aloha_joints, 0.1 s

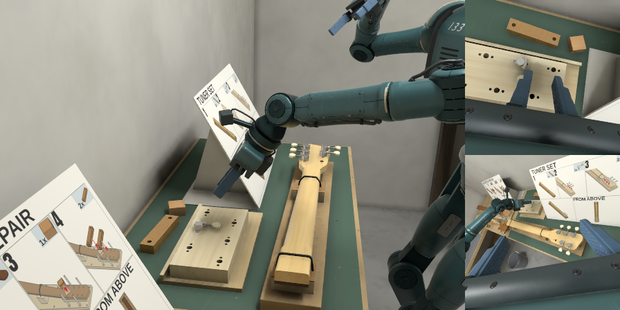R joints 69 40 -26 140 -102 89 66, 366 -75 394, 56 66 -50, 51 -75 -43, 110. L joints 89 64 -102 86 -108 45 31, 606 404 113, 59 0 -81, -1 -100 0, 31. Torso joints 438. Base. Camera 418 1306 533, 17 -92 -35, -98 -18 -1
[1.553, 1.110, -1.776, 1.501, -1.885, 0.779, 0.542, 0.28, 1.205, 0.690, -0.445, 2.440, -1.781, 1.549, 1.146, 1.00, 0.438, 0.000, 0.000, 0.000]

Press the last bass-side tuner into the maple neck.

[1.500, 1.038, -1.756, 1.282, -1.755, 0.711, 0.351, 0.28, 1.205, 0.690, -0.445, 2.440, -1.781, 1.548, 1.145, 1.00, 0.438, 0.000, 0.000, 0.000]
